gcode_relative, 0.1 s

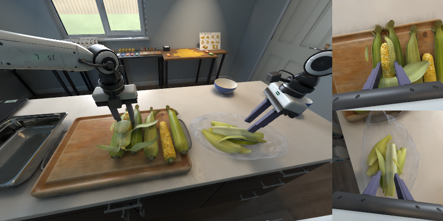R 393 -421 96, 11 21 -97, 89 -46 0, 44. L 514 76 95, 9 -1 -100, -6 -100 0, 41. Base. Head -12 41. Camera 152 -17 450, 74 -16 -66, -21 -98 0

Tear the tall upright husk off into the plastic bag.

T2 G91 G1 X0.0 Y0.0 Z0.0 A0.0 B0.0 C0.0 S30.8
